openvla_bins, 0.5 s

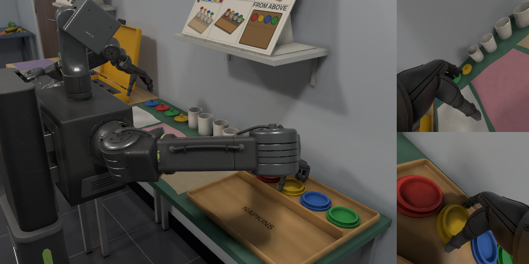R 286 157 1163, 1 91 41, 81 -25 53, 81, tips 12 -10 103, 20 88 105, 6 90 105, -8 33 56, -18 32 50. L -229 -159 1490, 0 91 41, -81 24 -53, 81, tips 13 10 103, 18 -89 104, 3 -90 105, -11 -90 102, -24 -88 86. Base. Camera 645, 0 -91 -41

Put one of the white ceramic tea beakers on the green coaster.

124 93 119 128 128 128 255 128 128 128 128 128 128 128 128 128 128 128 128 128 128 128 128 128 128 128 128 128 255 128 128 128 128 128 128 128 128 128 128 128 128 128 128 128 128 128 128
